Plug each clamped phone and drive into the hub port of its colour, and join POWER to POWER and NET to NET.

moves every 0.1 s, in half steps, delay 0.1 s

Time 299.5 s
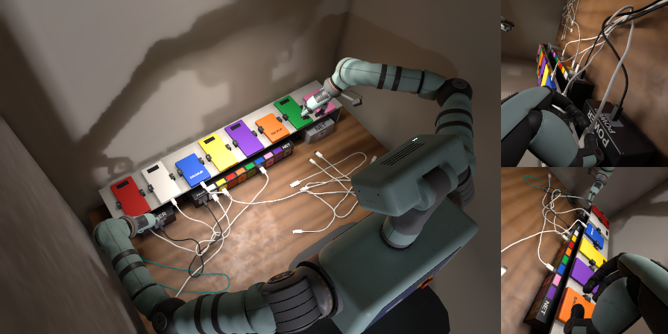C557 R557757463497600509406500467009t515524590i514555591m505537563e646708443 L426794384480591536416502447002t516472590i516451592m505463553e461748303

L499500502
L498500499
hold
hold
hold
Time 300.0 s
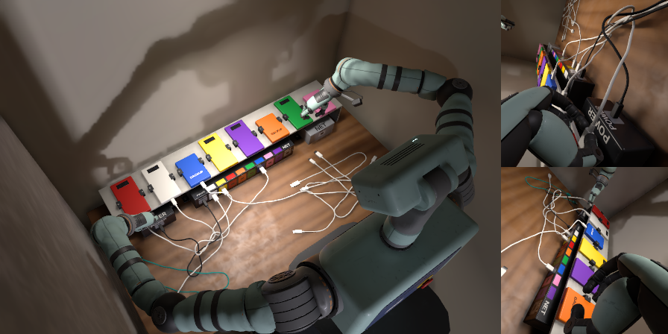C557 R557757463497600509406500467009t515524590i514555591m505537563e647708443 L426794384481592535415502447002t516472591i516451592m505463553e461747306

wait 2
L500500500
L499500502
L498502503
L497502505
L499500504
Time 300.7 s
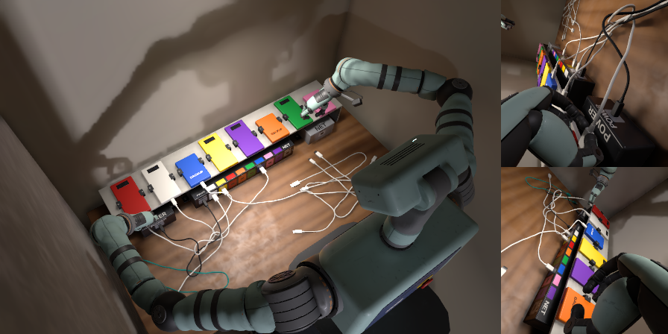C557 R557757463497600509406500467009t515524590i514555591m505537563e646708443 L425794385481592535415502447002t516472591i516451592m505463553e461747307

L501500503
L499500502
L497502501t500493497i501507496
L499502502t500491496i501508495
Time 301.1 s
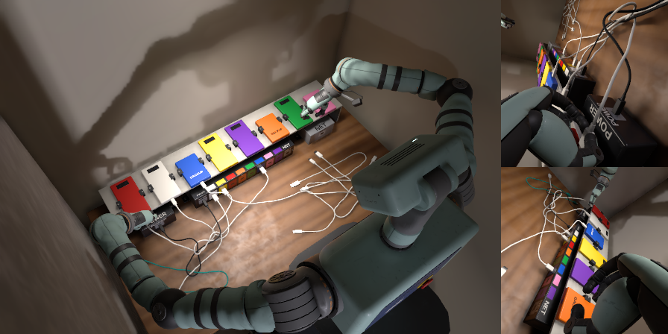C557 R557757463497600509406500467009t515524590i514555591m505537563e646708443 L425794385480592535415502447002t516472591i516451592m505463553e461747308

L501500503t500490495i501510494
Lt500489495i502511494
Lt500487494i502512493
Lt500487493
